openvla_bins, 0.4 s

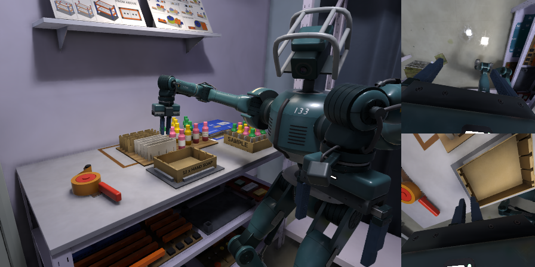R -154 -7 1065, -7 96 26, 88 -6 46, 13. L 215 162 406, 0 96 29, -46 -26 85, 110. Base. Camera 512, 0 -96 -29

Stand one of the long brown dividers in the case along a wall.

98 122 177 126 183 149 29 128 128 128 128 128 128 255 128 128 128
